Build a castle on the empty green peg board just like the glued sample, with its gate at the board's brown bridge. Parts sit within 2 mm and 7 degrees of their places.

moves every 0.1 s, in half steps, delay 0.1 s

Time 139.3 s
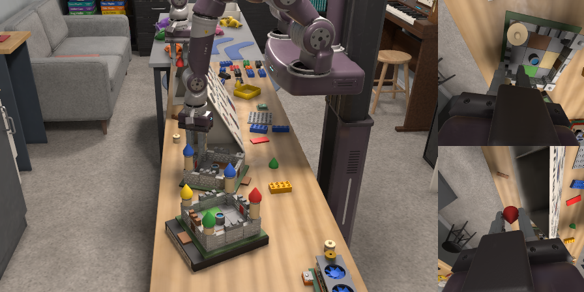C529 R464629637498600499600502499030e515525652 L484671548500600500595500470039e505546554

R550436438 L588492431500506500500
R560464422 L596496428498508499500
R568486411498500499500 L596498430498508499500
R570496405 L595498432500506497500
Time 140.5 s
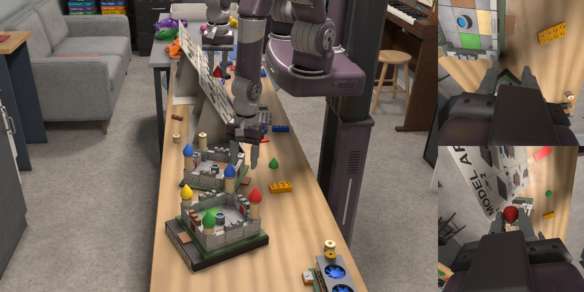C529 R499622580500600500600500497030e532525626 L519668522500600500592500461047e528541532

R478590437
R460598454
R451592472496502502500
R451582488
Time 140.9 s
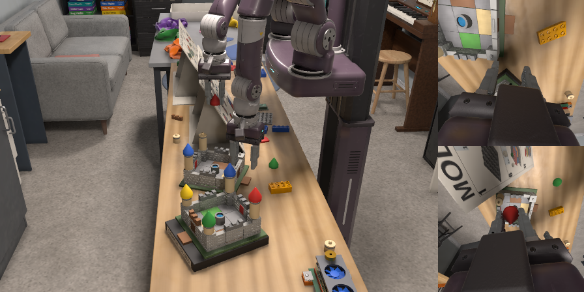C529 R495640566501600500600499497030e525541612 L519668522500600500592500461047e528541532

R461562495
R474542501
R487522500
R496508502
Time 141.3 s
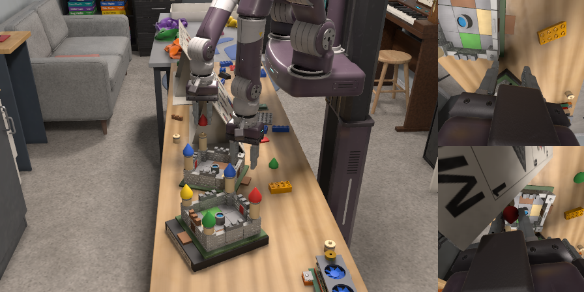C529 R487654563500600499600500496030e519554608 L519668522501600500592500461047e528541532

hold
hold
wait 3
R502498504
hold
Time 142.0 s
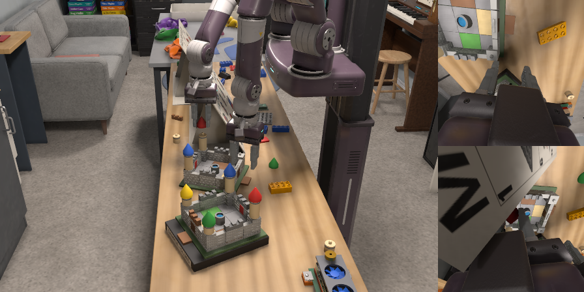C529 R486656563500600499600500496030e518555608 L519668522501600500592500461047e528541532

hold
R503508502
R503520502501500498500
R503522502
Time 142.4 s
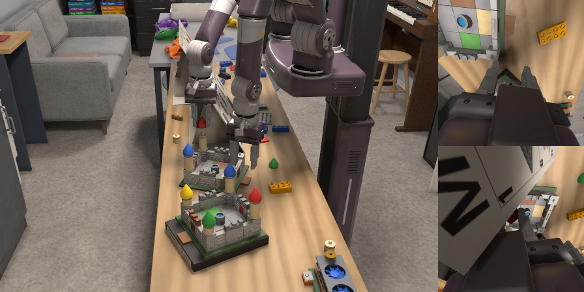C529 R486656564500600499600500496030e518555608 L519668522501600500592500461047e528541532

R503518502
R503514502
R503510502
R502508501
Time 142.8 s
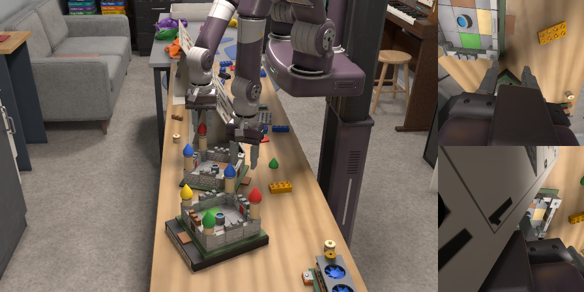C529 R486661564501600499600499496030e517558607 L519668522501600500592500461047e528541532

R502506501
R500506503
R502504504
R503502502
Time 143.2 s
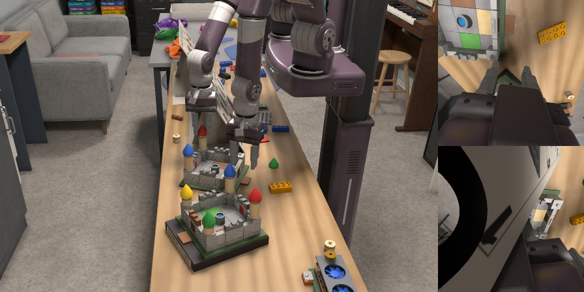C529 R486663564501600499600499496030e517560606 L519668522501600500592500461047e528541532

hold
hold
hold
R500498500
hold
